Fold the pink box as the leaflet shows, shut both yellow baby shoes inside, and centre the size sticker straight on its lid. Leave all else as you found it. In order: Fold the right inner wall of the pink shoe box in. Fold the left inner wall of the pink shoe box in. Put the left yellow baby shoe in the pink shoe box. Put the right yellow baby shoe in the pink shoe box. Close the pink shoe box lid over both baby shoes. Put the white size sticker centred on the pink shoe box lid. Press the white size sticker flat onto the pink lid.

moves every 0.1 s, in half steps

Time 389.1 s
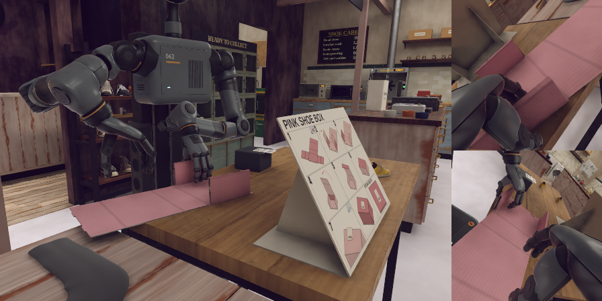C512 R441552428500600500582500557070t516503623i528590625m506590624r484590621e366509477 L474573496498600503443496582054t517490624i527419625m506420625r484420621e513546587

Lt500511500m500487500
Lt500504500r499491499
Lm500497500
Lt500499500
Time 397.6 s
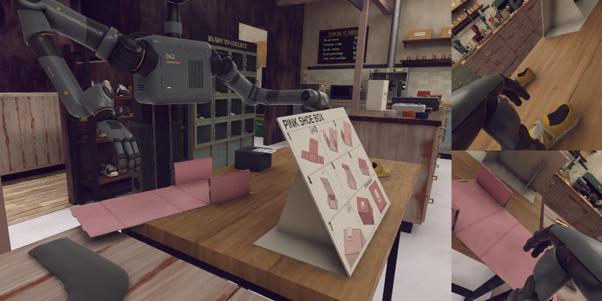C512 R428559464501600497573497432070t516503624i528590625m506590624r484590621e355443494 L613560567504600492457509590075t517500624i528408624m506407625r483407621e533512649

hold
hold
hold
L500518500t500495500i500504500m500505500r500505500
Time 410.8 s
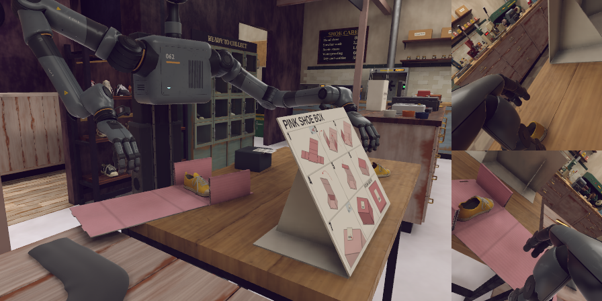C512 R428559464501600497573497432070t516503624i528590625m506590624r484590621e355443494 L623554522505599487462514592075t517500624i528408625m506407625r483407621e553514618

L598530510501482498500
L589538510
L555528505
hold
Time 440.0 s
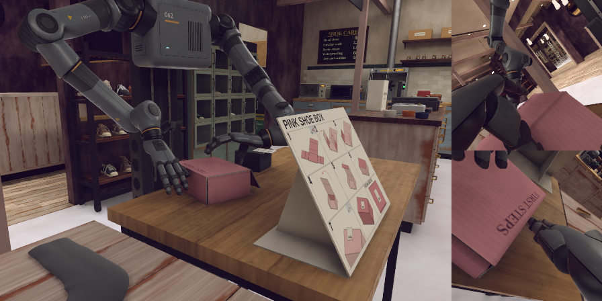C512 R455575472493599509561512422027t555604574i533642597m506653601r478644597e378467464 L499558490440580495580560508096t516521617i529396624m506393625r482393621e532496568

L493488496498502499500
L493492496498502499500t497495502
Rt509496499 L490494493
Rt510496499 L488498492500500500500
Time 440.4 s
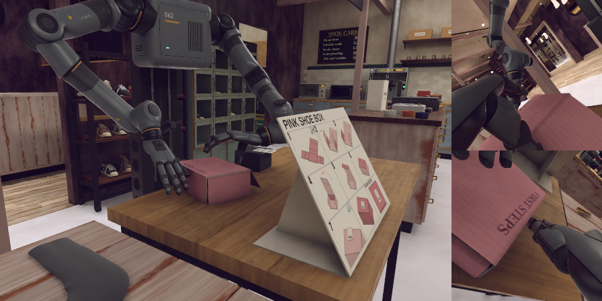C512 R455575472493599509561512422027t555604574i533642597m506653601r478644597e378467464 L498557489441581495580559508096t516522616i529396624m506393625r482393621e533496569

L486500491
Rt511496500 L486502491498502499500
Rt512496500 L486502491498502499500
Rt511496500
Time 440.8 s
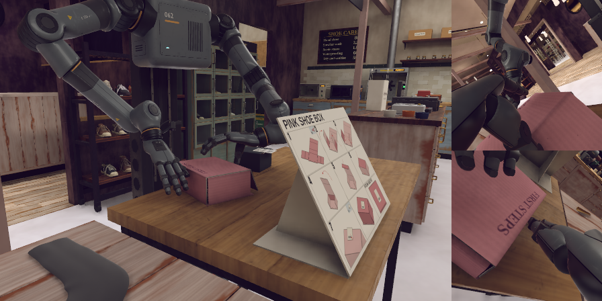C512 R455575472493599509561512421027t556604574i533642597m506653601r478644597e378467464 L496558488443582495581558508096t516524615i529396624m506393625r482393621e532496568

Rt511495500 Lt496493503
hold
hold
Rt513495499 L497504497497502501500
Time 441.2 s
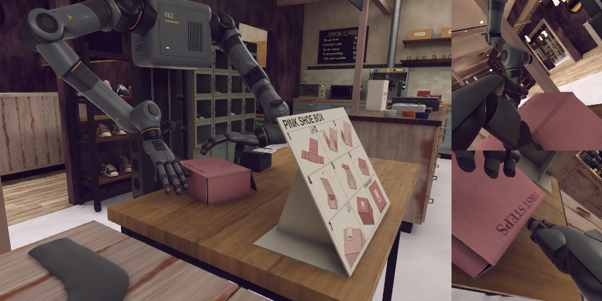C512 R455575472493599509561512421028t556603574i533642597m506653601r478644597e378467464 L496558488443582495581558508096t516524615i529396624m506393625r482393621e532496568

Rt514494499 L497510495
L497514495
Rt513494499 L495516496t498493502
Rt508497500 L495514496t498494502
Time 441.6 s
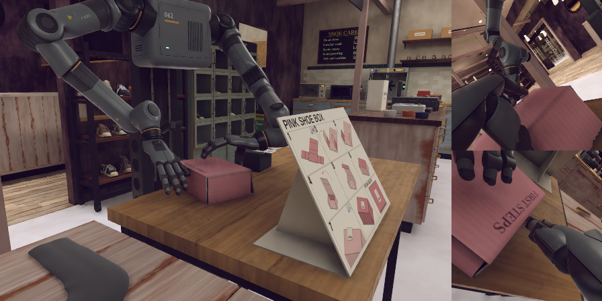C512 R455575472493599509561512421029t559602573i533642597m506653601r478644597e378467464 L496561488443582495582557508096t516520618i529396624m506393625r482393621e530496565

Rt506498500 L492514498t498494502
Rt505499500 L492510498t497494502
Rt506498500
Rt509496499 Lt497495502
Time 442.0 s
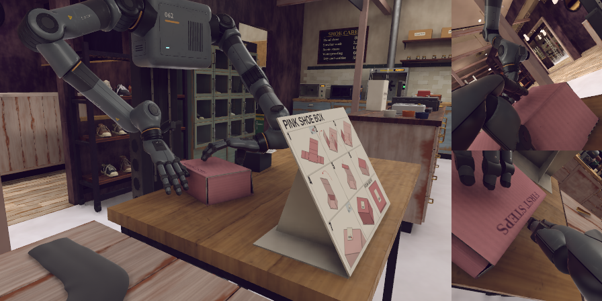C512 R455575472493599509561512422028t556603574i533642597m506653601r478644597e378467464 L496563488444582495582557508096t516518619i529396624m506393625r482393621e529495564

Rt507497500 Lt497495502
Rt508497500 Lt497494502
Rt505499500 Lt498493503
Rt507498500 Lt498491503
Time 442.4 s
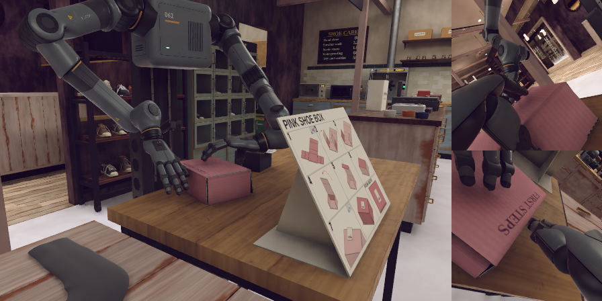C512 R455575472493599509561512422027t555604574i533642597m506653601r478644597e378467464 L496563488444582495582557508096t516518620i529396624m506393625r482393621e529495564

Rt506498500
Rt504499500 Lt498488503
Rt503499500 L492500498t498488503
Rt503499500 Lt498488503
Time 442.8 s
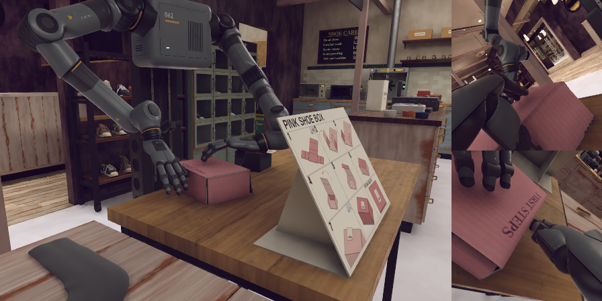C512 R455575472493599509561512422026t550605574i533642597m506653601r478644597e378467464 L496563488443582495582557508096t517513621i529396624m506393625r482393621e529495564

Rt503499500 Lt498489503
Rt504499500
Rt505499500 Lt499489503
Rt504499500
Rt506499500
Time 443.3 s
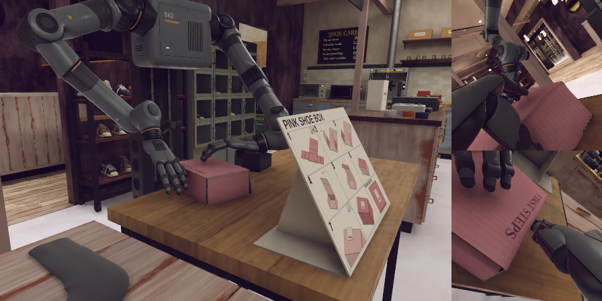C512 R455575472493599509561512422025t547606574i533642597m506653601r478644597e378467464 L496563488443582495582557508096t517512622i529396624m506393625r482393621e529495563

Rt505499500 L494494498
Rt506499500 L494490498t499490503
Rt505499500 L494488498
Rt506498500 L495484496
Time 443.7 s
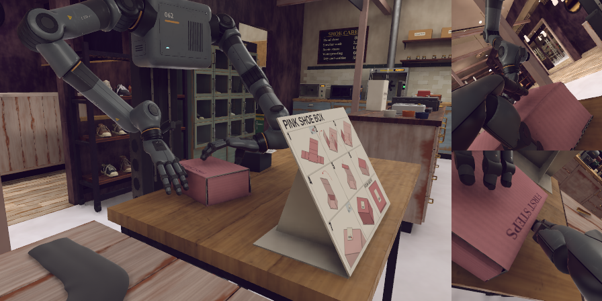C512 R455575472493599509561512422025t547606573i533642597m506653601r478644597e378467464 L496562488443582495581558508096t517510623i529396624m506393625r482393621e529496564

L497484497
L497486497t499494501
Rt505499501 L495488496t499496501
Rt506498501 L492492493
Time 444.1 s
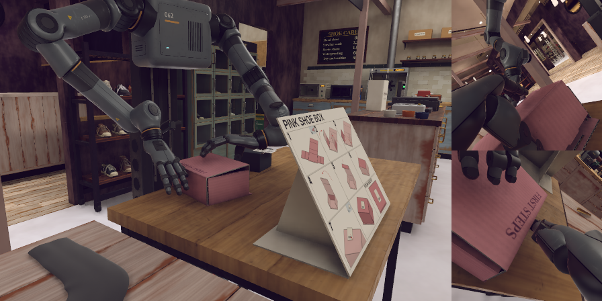C512 R455575472493599509561512422025t548606574i533642597m506653601r478644597e378467464 L495560488443582495581558507096t517508623i529396624m506393625r482393621e530496565

Rt505499501 L492496493t499497500
L492498493t499497500
Lt498497500
Rt505498500
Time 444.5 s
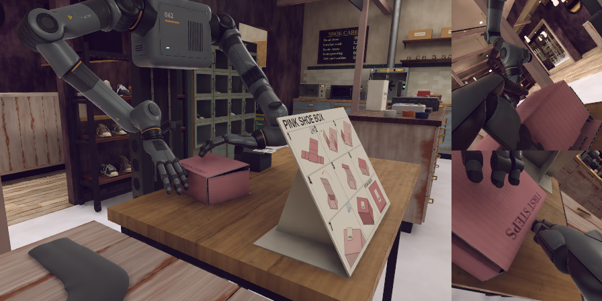C512 R455575472493599509561512422025t548606574i533642597m506653601r478644597e378467464 L494560487442582495581558508096t518512622i529396624m506393625r482393621e530496565

Rt504499500
Rt505499499
Rt507498500 Lt497495501
hold
Rt508498500
Rt509498500 Lt497494501
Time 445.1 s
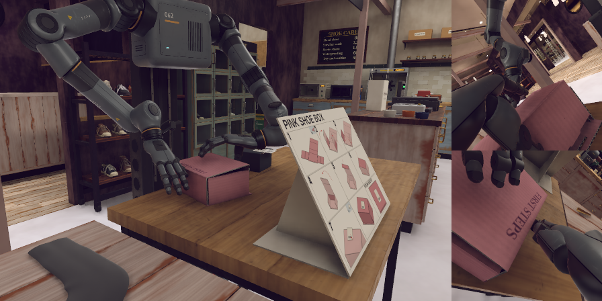C512 R455575472493599509561512422025t548606574i533642597m506653601r478644597e378467464 L494560487442582495581558508096t518512622i529396624m506393625r482393621e530496565

hold
Lt496494501
Rt511496499 Lt496496500
Rt511495499 Lt496497500
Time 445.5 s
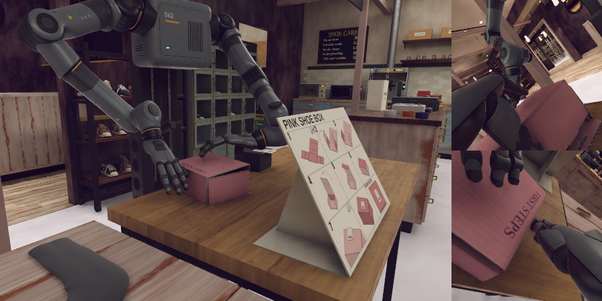C512 R455575472493599509561512422025t551606574i533642597m506653601r478644597e378467464 L495560487443582495581558508096t517510622i529396624m506393625r482393621e530496565

Rt510496499
Rt511496500
Rt512496500
hold
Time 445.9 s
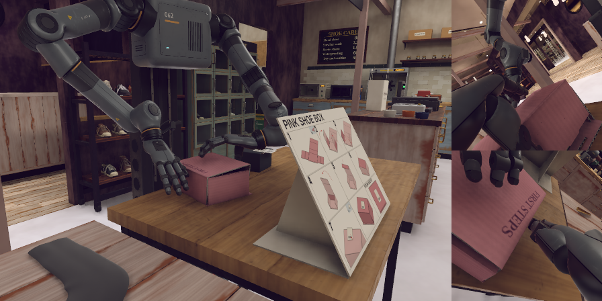C512 R455575472493599509561512422027t553604573i533642597m506653601r478644597e378467464 L494560487443582495581558508096t517512622i529396624m506393625r482393621e530496565

Rt509497500
hold
Rt507498500
hold
Rt505499501
hold
Rt502500500
Rt502499500
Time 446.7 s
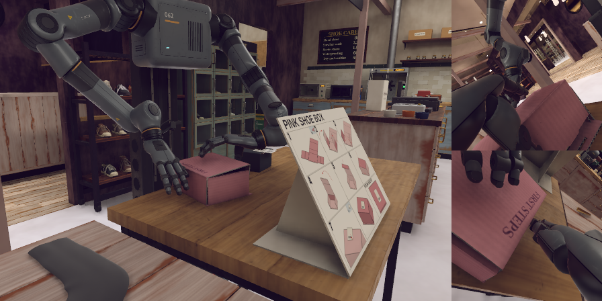C512 R455575472493599509561512422026t551605574i533642597m506653601r478644597e378467464 L494560487442582495581558508096t516511622i529396624m506393625r482393621e530496565

Rt502499500
Rt505498500
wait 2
Rt507498500 Lt498497500
Rt505499500 L497500497
